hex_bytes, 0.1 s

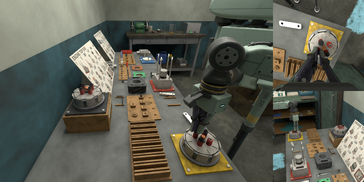R 210 325 312, 0 100 0, 38 0 -93, 5. Base. Camera 431, 0 51 86, 100 -1 0

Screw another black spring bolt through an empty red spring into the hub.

800800800800800800D60800800800
